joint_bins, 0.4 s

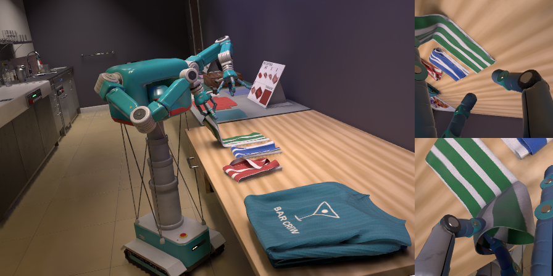R joints 61 17 -39 106 -125 102 21, 442 12 955, 23 34 -91, -51 -75 -41, 0, tips 0 -6 120, 84 0 118, 0 7 121, -75 0 122. L joints -4 109 11 144 92 -46 25, 345 291 1001, 45 -34 -83, -67 49 -56, 30, tips 0 22 123, 92 0 112, 0 -22 123, -96 0 109. Torso joints 410. Base. Camera 1644 -1222 1357, -68 67 -29, 72 69 -11

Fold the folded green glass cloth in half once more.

174 120 103 70 163 125 128 0 128 128 128 128 128 128 128 128 128 128 128 128 128 127 128 128 128 127 128 60 128 128 128 128 128 128 128 128 128 128 128 128 128 128 128 128
